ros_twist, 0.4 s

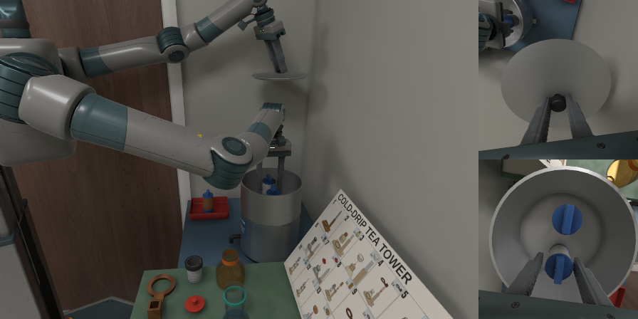R 705 -188 181, 0 0 -100, -93 37 0, 59. L 843 -24 559, 40 -2 -92, 5 100 0, 29. Base. Camera 196 -942 659, 42 82 -39, 89 -46 0

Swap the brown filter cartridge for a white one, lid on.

right_twist: {linear: {x: 0.001, y: 0.002, z: 0.002}, angular: {x: -0.02, y: 0.01, z: 1.25}}
right_gripper: {position: 0.059}
left_twist: {linear: {x: 0.000, y: 0.000, z: 0.000}, angular: {x: 0.00, y: 0.00, z: 0.00}}
left_gripper: {position: 0.001}
cmd_vel: {linear: {x: 0.000, y: 0.000}, angular: {z: 0.000}}
